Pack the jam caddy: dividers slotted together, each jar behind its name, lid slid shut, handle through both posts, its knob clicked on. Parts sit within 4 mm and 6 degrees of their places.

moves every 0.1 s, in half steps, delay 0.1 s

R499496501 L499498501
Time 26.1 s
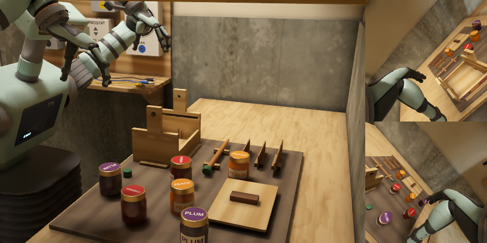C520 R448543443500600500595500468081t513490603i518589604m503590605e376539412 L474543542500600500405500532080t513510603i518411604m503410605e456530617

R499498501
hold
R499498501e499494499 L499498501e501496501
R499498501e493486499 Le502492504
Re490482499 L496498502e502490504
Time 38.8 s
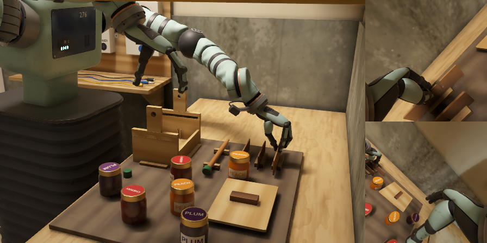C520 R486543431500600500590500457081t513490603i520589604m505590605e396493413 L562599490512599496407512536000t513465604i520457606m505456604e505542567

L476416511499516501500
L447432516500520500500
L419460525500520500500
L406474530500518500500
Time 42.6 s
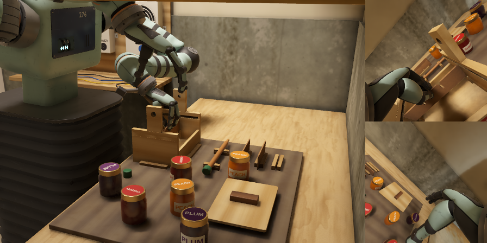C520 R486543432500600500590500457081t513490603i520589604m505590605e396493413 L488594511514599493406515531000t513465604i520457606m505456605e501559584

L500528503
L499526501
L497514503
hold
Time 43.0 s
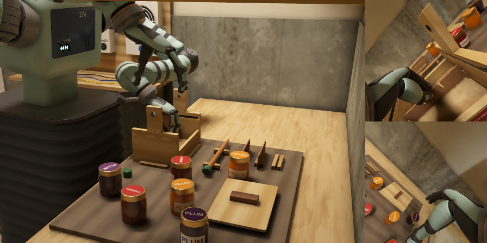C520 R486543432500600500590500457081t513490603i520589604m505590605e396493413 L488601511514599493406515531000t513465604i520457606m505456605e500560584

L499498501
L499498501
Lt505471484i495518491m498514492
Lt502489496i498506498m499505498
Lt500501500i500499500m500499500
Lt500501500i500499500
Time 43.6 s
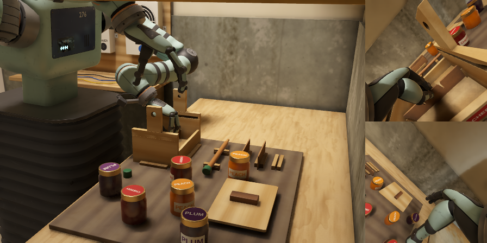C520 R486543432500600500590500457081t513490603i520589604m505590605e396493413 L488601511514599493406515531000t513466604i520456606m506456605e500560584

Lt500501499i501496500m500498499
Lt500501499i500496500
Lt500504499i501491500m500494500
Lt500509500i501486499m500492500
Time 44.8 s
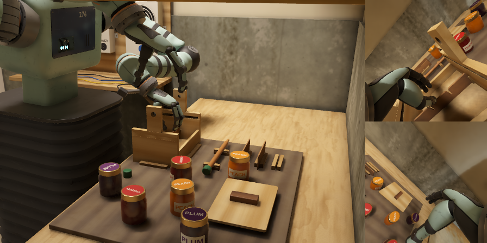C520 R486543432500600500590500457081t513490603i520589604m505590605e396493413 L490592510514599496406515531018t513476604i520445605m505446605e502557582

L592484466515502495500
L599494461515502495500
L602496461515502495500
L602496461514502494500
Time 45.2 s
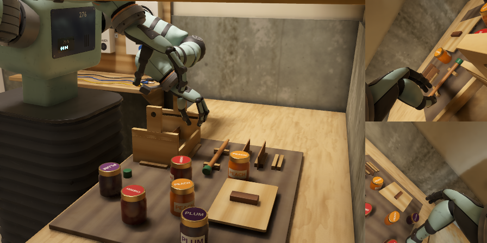C520 R486543431500600500590500457081t513490603i520589604m505590605e396493413 L509588503517598508407513534018t513476604i520445605m505446605e506548578

L599498461514502494500e503466462
L596512464515502492500e497472453
L585526468515502492500e488486448
L555540480513502495500e483502457
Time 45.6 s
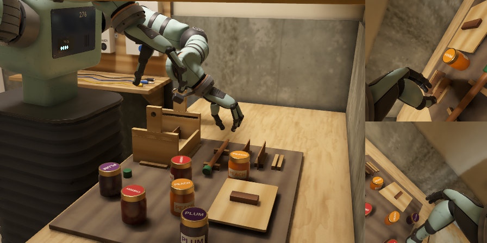C520 R486543431500600500590500457081t513490603i520589604m505590605e396493413 L531589494520596520408512537018t513476604i520445605m505446605e506541569

L524546492510502495500
L506530500
hold
hold
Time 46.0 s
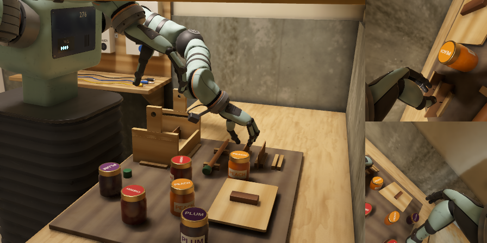C520 R486543431500600500590500457081t513490603i520589604m505590605e396493413 L539597491523593528408511539018t513476604i520445605m505446605e503543562

hold
hold
hold
L500510503t500495500i500505500m500505500
L500522503500502500500
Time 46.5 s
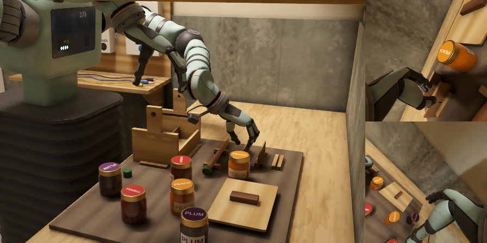C520 R486543431500600500590500457081t513490603i520589604m505590605e396493413 L539598491524593528409512539018t513476604i520445605m505446605e503543562

L499524501t500495500i500506500m500505500
L499520501t500495500i500506500m500506500
L499510501t500496500i500506500m500505500
L497502503t500496500i500506500m500506500
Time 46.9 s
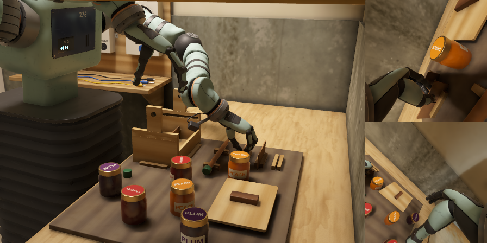C520 R486543431500600500590500457081t513490603i520589604m505590605e396493413 L539603491524593528409511539006t513471605i520452606m506452606e502545561

Lt500495500i500505500m500505500
Lt501493498i499505498m500504498
Lt503477489i497512494m499510493
Lt505465478i495518490m498516488
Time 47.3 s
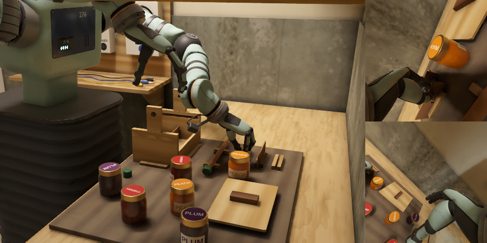C520 R486543431500600500590500457081t513490603i520589604m505590605e396493413 L539604491524593528409512539000t513468605i520456606m506456606e501546561

L500492503t506462473i494520488m497518487
L499474501500504500500i493521489m496519488
L497452503500510500500t506463475
L499438504500520500500i494522488
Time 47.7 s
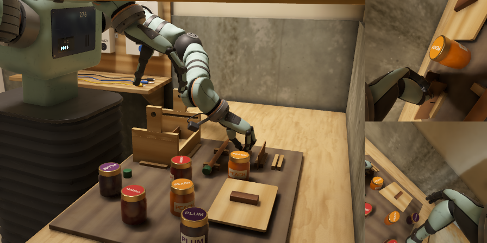C520 R486543431500600500590500457081t513490603i520589604m505590605e396493413 L539602491524593527409511541000t513465603i520456605m505457605e502545562

L495436506500532500500t506464476m497520487e530460539
L482446508500538500500
L469460512500538500500
L454476517500538500500
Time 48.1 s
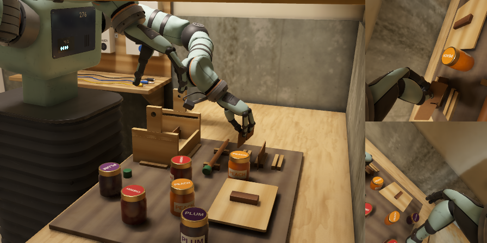C520 R486543432500600500590500457081t513490603i520589604m505590605e396493413 L537589492530593521420512559000t513465604i520457606m506457605e508537571

L441488519499538501500
L434494521500538503500
L434496521501538501500
L434496521501538501500e505490535
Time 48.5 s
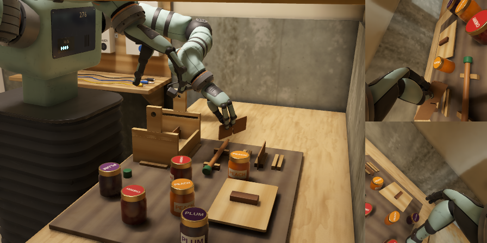C520 R486543432500600500590500457081t513490603i520589604m505590605e396493413 L525586495534593512441512580000t513465604i520457606m506457605e511536581

L434496521500538500500e505488535
L433496522500538500500
L433498522501538501500
L434498521501538501500
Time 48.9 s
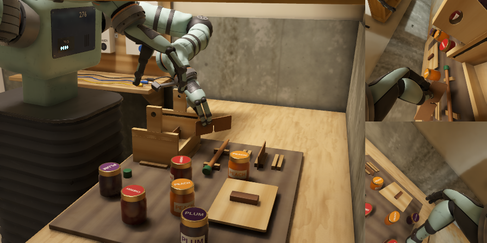C520 R486543432500600500590500457081t513490603i520589604m505590605e396493413 L511585499537593501467512593000t513465604i520457606m506457605e512534589

L434496521500538503500
L434496521500538503500
L434496521500538500500
L434498521500538500500e502486513
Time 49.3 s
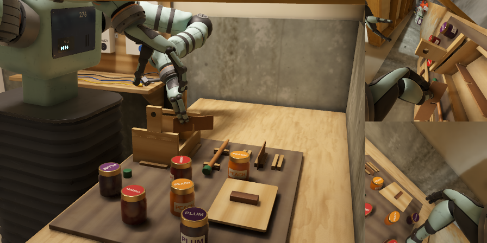C520 R486543432500600500590500457081t513490603i520589604m505590605e396493413 L497585503535593491495511599000t513465604i520457606m506457605e512533595

L436498519501538501500
L443502517501538501500
L451510514501536501500
L468520511499530501500
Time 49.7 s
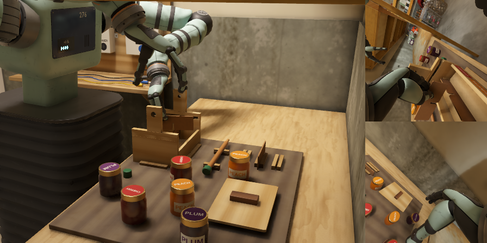C520 R486543432500600500590500457081t513490603i520589604m505590605e396493413 L483585506532593482524511597000t513465604i520457606m506457605e512530598

L486522506499522501500
L496514504501512501500
hold
hold
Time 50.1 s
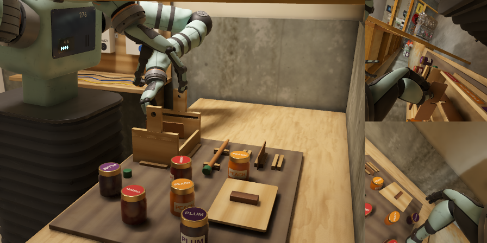C520 R486543432500600500590500457081t513490603i520589604m505590605e396493413 L479590507528593477540511591000t513465604i520457606m506457605e512530599

hold
hold
L500500500496502502500
L500502500493504504500
L500500500493504504500
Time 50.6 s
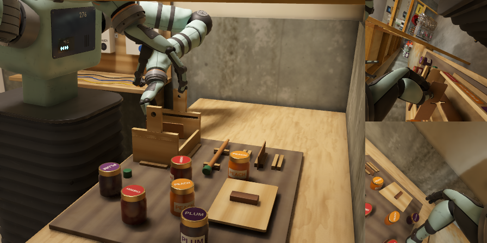C520 R486543432500600500590500457081t513490603i520589604m505590605e396493413 L479590507527593476540512591000t513465604i520457606m506457605e512531600

L500502500494502503500
L499508501496502502500
L497514503
L499516501
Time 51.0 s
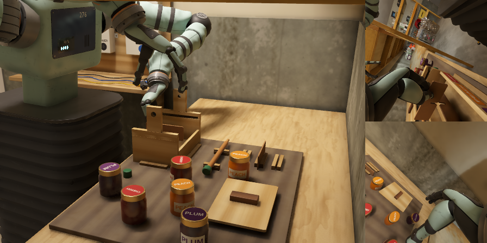C520 R486543432500600500590500457081t513490603i520589604m505590605e396493413 L479591507524593471542517589000t513465604i520457606m506457605e511533602

L499518501
L499522501
L499524501
L499528501
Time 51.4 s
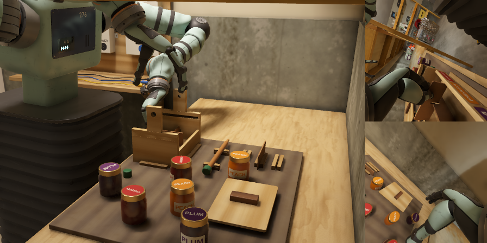C520 R486543432500600500590500457081t513490603i520589604m505590605e396493413 L479596507524593471542517589000t513465604i520457606m506457605e510537602

L499530501
L499518501t507464476i494522487m497520486
hold
hold
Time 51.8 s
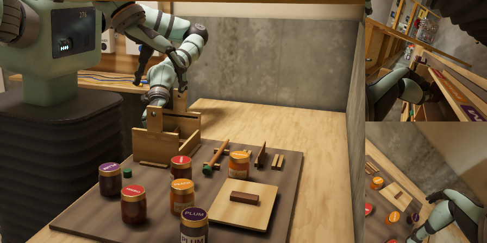C520 R486543432500600500590500457081t513490603i520589604m505590605e396493413 L479602507524593471542517589000t513465604i520457606m506457605e509541602

Lt505471484i495517491m498516490
Lt501489496i499506498m499506497
Lt500501500i500499500m500499500
Lt500501500
Lt500501500i499498500m500498500
Lt500501500i500498500m500498500
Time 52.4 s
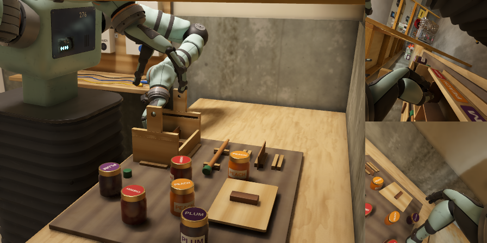C520 R486543432500600500590500457081t513490603i520589604m505590605e396493413 L479602507524593471542517589000t513468604i520455606m505455606e509541602

Lt500505499i500493499m500494499
Lt500510499i500490499m500491499
Lt500508500i500492500m500492500
Lt500504501
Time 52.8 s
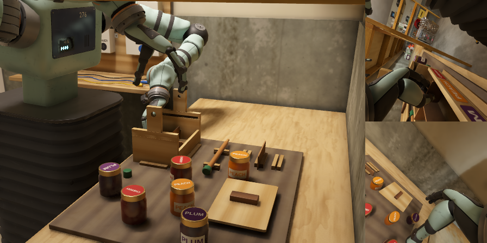C520 R486543432500600500590500457081t513490603i520589604m505590605e396493413 L479602507524593471542517589010t512472604i520450605m505450605e509541602

L497494503
L497474503500498500500
L501456501500494500500
L517456497501484499500
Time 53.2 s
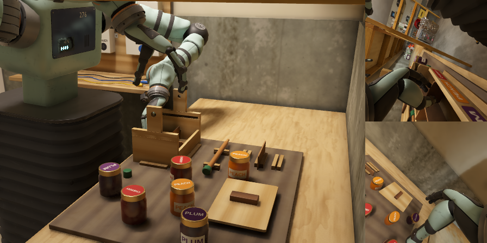C520 R486543432500600500590500457081t513490603i520589604m505590605e396493413 L479600507524593471542517589019t512476604i520445606m505445605e509540603

L534466490501472499500
L546480486501466499500
L557490483503464497500e499504483
L562492481501464496500e501502479
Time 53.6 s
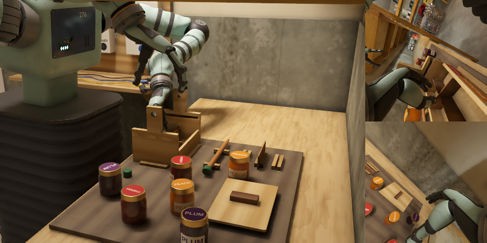C520 R486543432500600500590500457081t513490603i520589604m505590605e396493413 L486593505529593477524516596019t513476605i520445606m505445605e510539602

L562492481501464496500
L563492482503462497500
L562490484503464497500
L563492482501464496500
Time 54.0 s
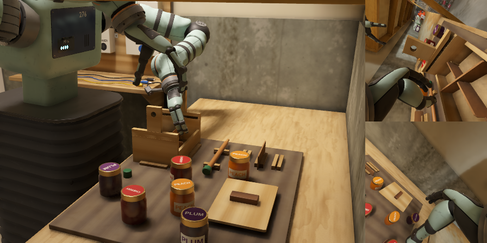C520 R486543432500600500590500457081t513490603i520589604m505590605e396493413 L500592501536593489497513599019t513476605i520445606m505445605e510539597

L562492481503464494500
L562490481503464497500
L563492482503464497500
L563492482503464494500e499498455
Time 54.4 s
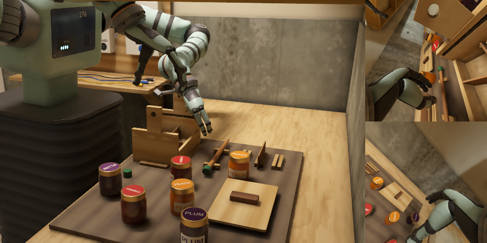C520 R486543432500600500590500457081t513490603i520589604m505590605e396493413 L514591497539592501471511595019t513476605i520445606m505445605e510541590

L563492482501464496500
L564490481501464496500
L563492482503464497500
L563492482503464497500
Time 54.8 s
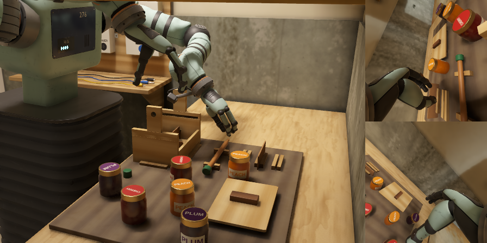C520 R486543432500600500590500457081t513490603i520589604m505590605e396493413 L529590493539591514446510583019t513476605i520445606m505445605e509541580

L563492482503464494500
L557498483503464494500
L550506484501464496500
L538520489501464496500e469500430
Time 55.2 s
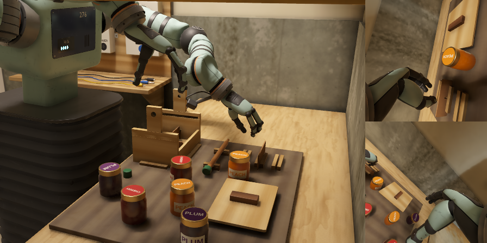C520 R486543431500600500590500457081t513490603i520589604m505590605e396493413 L543589489535590527425510565019t513476605i520445606m505445605e506541567

L525530494501466496500
L513532498501472496500
L504530501503480497500
L500516503501490499500
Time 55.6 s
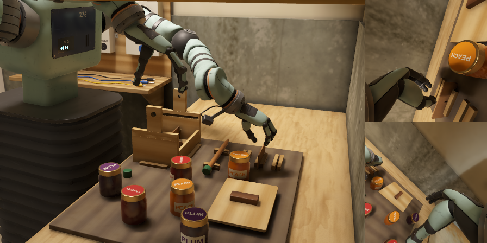C520 R486543431500600500590500457081t513490603i520589604m505590605e396493413 L549595487529589536411511544019t513476605i520445606m505445605e499542554

hold
hold
L499508504t500497500i500504500m500503500
L499520504t500494500i500506500m500505500
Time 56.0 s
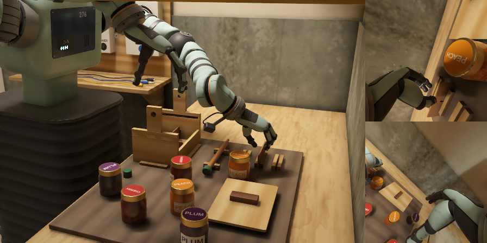C520 R486543432500600500590500457081t513490603i520589604m505590605e396493413 L549598487528588538409511540019t513476605i520445606m505445605e496543551

L497524503i500506500m500505500
L499522501t500495500i500507500m500505500
L499512504t500495500i500507500m500505500
Lt500495500i500507499m500505500
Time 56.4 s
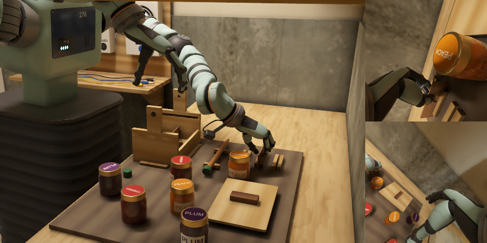C520 R486543431500600500590500457081t513490603i520589604m505590605e396493413 L549603487528588538409511541007t513471605i520451606m505450605e494545549

L499496504t500495500m500505500
Lt500499500i499503499
Lt502484493i497509496m499506496
Lt504469482i495516492m499513491
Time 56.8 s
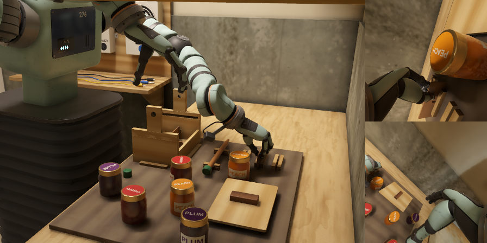C520 R486543432500600500590500457081t513490603i520589604m505590605e396493413 L549604487528588538409511541000t513468605i521456606m506455606e494545549

L497492503t507461472i493522488m498517487
L497474503499504501500t506463474
L499454504499508501500t507464475m500517489
L497442506499518499500
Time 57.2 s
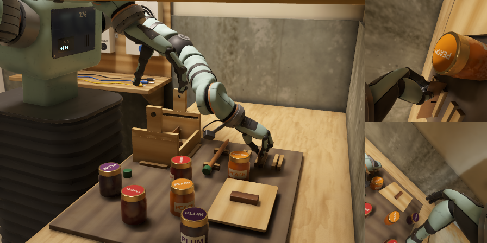C520 R486543431500600500590500457081t513490603i520589604m505590605e396493413 L549602487528588538410511542000t513465603i520456606m505456604e495545550

L495436509499530499500
L485444513500536500500e542474561
L471458519501536501500e536476561
L454476526501536501500
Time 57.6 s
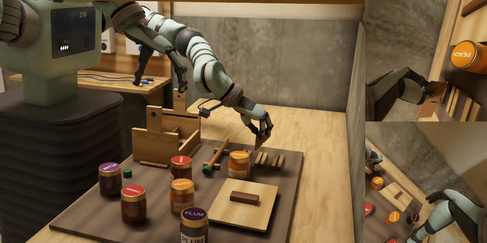C520 R486543432500600500590500457081t513490603i520589604m505590605e396493413 L548590488535588530420512559000t513465603i521456606m505455604e504540562

L443488532500536500500
L438494537500536500500
L438496537500536500500
L436498536501536501500e510492559
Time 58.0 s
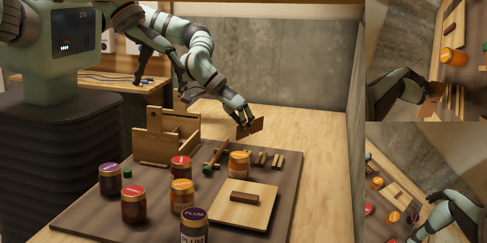C520 R486543431500600500590500457081t513490603i520589604m505590605e396493413 L537586494543588520439512579000t513465603i521456606m505455604e509539578

L436498536501536501500e509488555
L436498536501536501500
L437498535501536501500
L437498535500536500500
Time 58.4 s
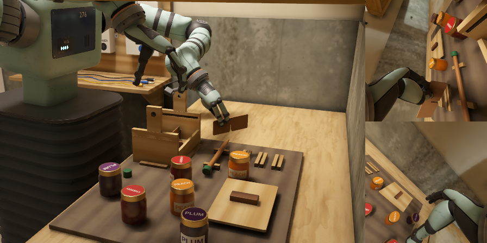C520 R486543432500600500590500457081t513490603i520589604m505590605e396493413 L523586501547588508463512592000t513465603i521456606m505455604e511537591

L438498537500536500500
L438496537500536503500
L437498535501536501500e499480542
L439498533500536500500
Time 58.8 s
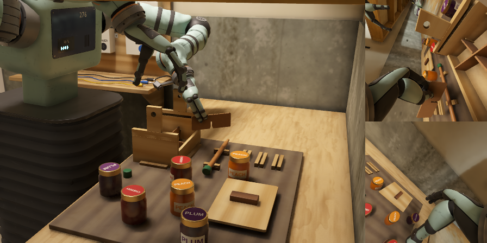C520 R486543432500600500590500457081t513490603i520589604m505590605e396493413 L509585508547588495490512599000t513465603i521456606m505455604e511535602

L437496535500536500500
L437496535501536501500t506465476i493523487
L439498536501536501500
L442500533501536501500
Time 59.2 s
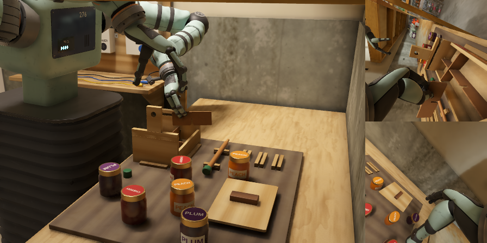C520 R486543432500600500590500457081t513490603i520589604m505590605e396493413 L496585515545588482517511598000t513465603i521456606m505455604e510532611

L447506530501534501500
L461518521499524501500
L478530512499512501500
L490520505
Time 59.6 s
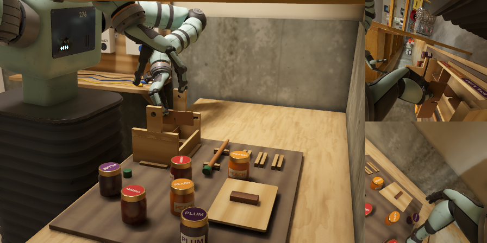C520 R486543432500600500590500457081t513490603i520589604m505590605e396493413 L485587521539588472539511591000t513465603i520456606m505455604e508530617

L496506502
hold
hold
hold
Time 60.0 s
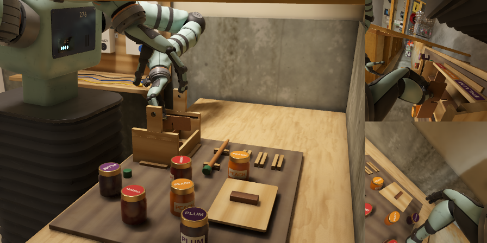C520 R486543432500600500590500457081t513490603i520589604m505590605e396493413 L484590521538588472540512591000t513465603i520456606m505455604e507533618

L499498501500500503500
L500500500497500506500
L500500500496500507500
L500502500497500506500
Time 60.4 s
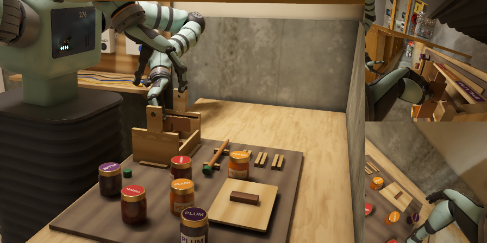C520 R486543432500600500590500457081t513490603i520589604m505590605e396493413 L484590521536589471540514591000t513465603i520456606m505455604e507533618

L500508500
L499514501499500501500
L497516503
L499518501
